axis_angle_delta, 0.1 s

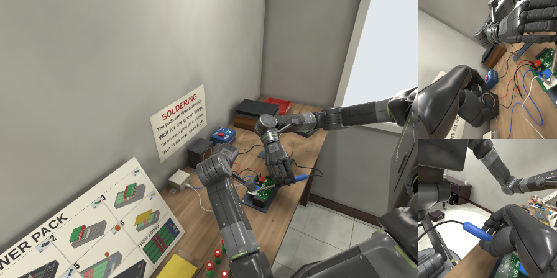R 326 -17 899, -55 21 -81, -30 85 43, 14, tips 15 31 125, 22 59 125, 4 60 125, -13 60 122, -28 58 109. L 523 79 953, 38 -33 -86, -3 93 -37, 6, tips 17 -32 106, 18 -62 108, 6 -43 74, -10 -40 66, -22 -38 59. Base. Camera 200 607 1487, 49 -67 -56, -83 -55 -7

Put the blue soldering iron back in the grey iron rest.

right position: -1.4 -1.5 2.0; rotation: -0.41 0.83 -0.39 0.1; gripper: 0.1; thumb: 0.2 2.0 -0.6; index: -0.1 -1.1 -0.4; middle: 0.0 -0.6 -0.2; ring: 0.1 -0.2 0.0; little: 0.0 0.0 0.0
left position: 0.0 0.0 0.0; gripper: 0.5; thumb: 0.0 0.0 0.0; index: 0.0 0.0 0.0; middle: 0.0 0.0 0.0; ring: 0.0 0.0 0.0; little: 0.0 0.0 0.0
